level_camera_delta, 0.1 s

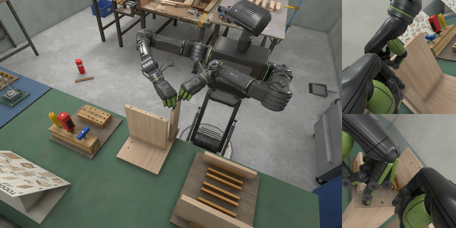R 49 683 608, 25 93 -26, 53 -35 -77, 0, tips 21 44 80, 17 47 124, 6 43 75, -10 40 66, -23 38 59. L 86 683 666, -37 92 -13, 74 38 56, 0, tips 21 -44 80, 16 -53 126, 6 -43 74, -10 -40 66, -22 -39 59. Base. Camera 1778, 4 77 64, 100 -6 0

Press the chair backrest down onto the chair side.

R504520501504498501500t500500500i499503501m500500501r500500500l500500501 L502530500502501494500t501500500i499499500m500500500r500500501l500500500 B500500500
